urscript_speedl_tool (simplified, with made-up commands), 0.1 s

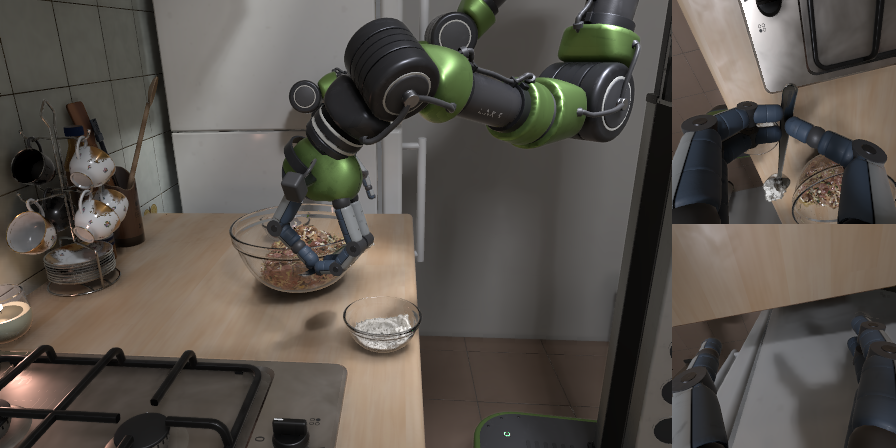R -2 339 1192, 0 100 0, -98 0 21, 126, tips 0 -75 146, 12 74 147, -12 74 147. L -30 246 545, -8 100 -2, -91 -6 42, 1, tips 0 10 129, 12 -9 131, -12 -9 131. Camera 384, -1 33 94, 100 4 0

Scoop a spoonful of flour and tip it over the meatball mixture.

right: speedl(in_tool([0.000, 0.000, 0.000, 0.00, 0.00, 0.00]), a=5)
right: rq_move(0)
right: set_thumb([0.000, 0.000, 0.000])
right: set_index([0.000, 0.000, 0.000])
right: set_middle([0.000, 0.000, 0.000])
left: speedl(in_tool([-0.063, 0.101, -0.022, 0.00, 0.00, 0.00]), a=5)
left: rq_move(255)
left: set_thumb([0.000, 0.000, 0.000])
left: set_index([0.000, 0.000, 0.000])
left: set_middle([0.000, 0.000, 0.000])
